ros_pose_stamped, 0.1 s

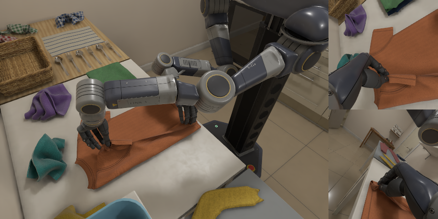R 351 112 821, -5 41 -91, -11 91 41, 0, tips 13 43 124, 22 51 126, 4 52 127, -13 47 122, -28 49 110. L 669 102 847, -11 30 -95, -33 89 32, 0, tips 15 -40 125, 22 -51 126, 8 -52 126, -12 -47 122, -27 -49 110. Base. Camera 664 558 1415, -29 -64 -71, -91 41 0
right_pose: {position: {x: 0.3507, y: 0.1124, z: 0.8208}, orientation: {x: 0.060, y: -0.976, z: -0.209, w: 0.013}}
right_gripper: {position: 0.0000}
right_thumb: {thumb_x: 0.0132, thumb_y: 0.0434, thumb_z: 0.1239}
right_index: {index_x: 0.0221, index_y: 0.0515, index_z: 0.1260}
right_middle: {middle_x: 0.0039, middle_y: 0.0524, middle_z: 0.1265}
right_ring: {ring_x: -0.0126, ring_y: 0.0469, ring_z: 0.1215}
right_little: {little_x: -0.0276, little_y: 0.0492, little_z: 0.1096}
left_pose: {position: {x: 0.6687, y: 0.1022, z: 0.8467}, orientation: {x: 0.174, y: -0.971, z: -0.161, w: 0.029}}
left_gripper: {position: 0.0000}
left_thumb: {thumb_x: 0.0149, thumb_y: -0.0398, thumb_z: 0.1245}
left_index: {index_x: 0.0223, index_y: -0.0512, index_z: 0.1260}
left_middle: {middle_x: 0.0076, middle_y: -0.0518, middle_z: 0.1255}
left_ring: {ring_x: -0.0124, ring_y: -0.0474, ring_z: 0.1219}
left_little: {little_x: -0.0271, little_y: -0.0491, little_z: 0.1097}
base: {forward: 0.0000, left: 0.0000, turn_left: 0.000}

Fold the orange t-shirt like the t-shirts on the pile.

right_pose: {position: {x: 0.3508, y: 0.1093, z: 0.8175}, orientation: {x: 0.060, y: -0.973, z: -0.224, w: 0.016}}
right_thumb: {thumb_x: 0.0219, thumb_y: 0.0864, thumb_z: 0.0962}
right_index: {index_x: 0.0178, index_y: 0.0231, index_z: 0.1109}
right_middle: {middle_x: 0.0054, middle_y: 0.0377, middle_z: 0.1185}
right_ring: {ring_x: -0.0125, ring_y: 0.0471, ring_z: 0.1211}
right_little: {little_x: -0.0275, little_y: 0.0499, little_z: 0.1095}
left_pose: {position: {x: 0.6705, y: 0.0931, z: 0.8330}, orientation: {x: 0.173, y: -0.969, z: -0.173, w: 0.032}}
left_thumb: {thumb_x: 0.0216, thumb_y: -0.0845, thumb_z: 0.0961}
left_index: {index_x: 0.0178, index_y: -0.0235, index_z: 0.1115}
left_middle: {middle_x: 0.0050, middle_y: -0.0390, middle_z: 0.1181}
left_ring: {ring_x: -0.0124, ring_y: -0.0473, ring_z: 0.1219}
